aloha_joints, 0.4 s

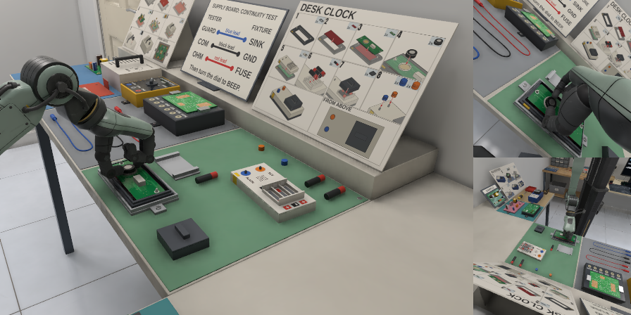R joints -70 -15 133 0 -79 -1, 192 363 22, 1 3 -100, 33 94 4, 13, tips 23 34 129, 24 77 131, 8 53 79, -14 50 71. Torso joints 661. Base. Camera 712 -220 439, -38 80 -45, 90 43 0
[-1.217, -0.266, 2.326, 0.008, -1.377, -0.011, 0.11, 0.023, 0.034, 0.129, 0.024, 0.077, 0.131, 0.008, 0.053, 0.079, -0.014, 0.050, 0.071, 0.661, 0.000, 0.000, 0.000]

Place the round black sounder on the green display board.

[-1.217, -0.266, 2.324, 0.008, -1.376, -0.011, 0.19, 0.023, 0.027, 0.129, 0.024, 0.083, 0.131, 0.008, 0.053, 0.079, -0.014, 0.050, 0.071, 0.661, 0.000, 0.000, 0.000]
